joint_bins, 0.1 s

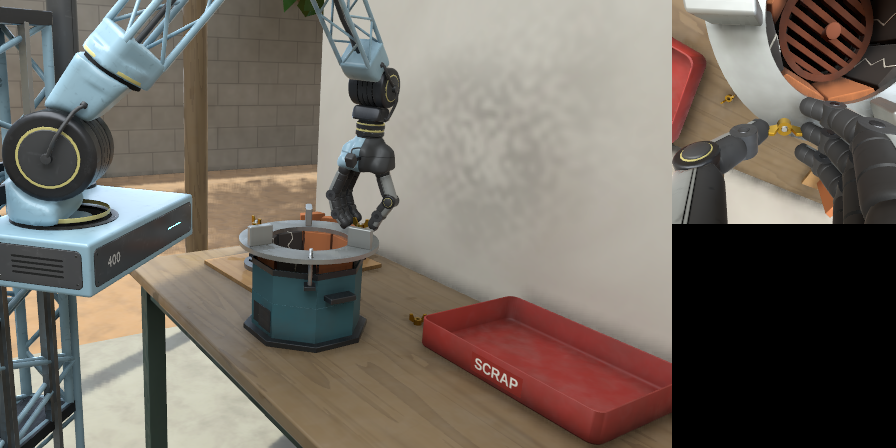R joints -18 34 38 111 -26 46 -95, 465 450 224, -3 1 -100, -96 27 3, 34, tips 0 -28 175, 30 25 177, 0 29 178, -30 25 177. Torso joints 479. Base. Camera 679 -915 576, -19 95 -26, 98 21 5

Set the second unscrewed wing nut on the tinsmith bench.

129 127 129 128 129 129 127 31 128 129 127 128 127 127 128 126 128 128 127 127 128 128 128 128
